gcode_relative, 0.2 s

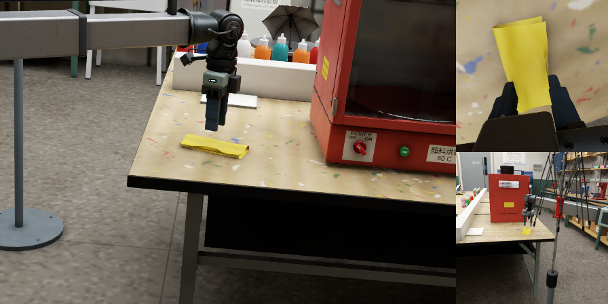R 263 903 806, 0 0 -100, 46 -89 0, 42. Camera 1351 -197 1285, -65 69 -33, 70 71 9

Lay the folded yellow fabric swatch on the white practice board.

G91 G1 X0.7 Y0.0 Z0.2 A0.2 B0.0 C0.0 S44.7
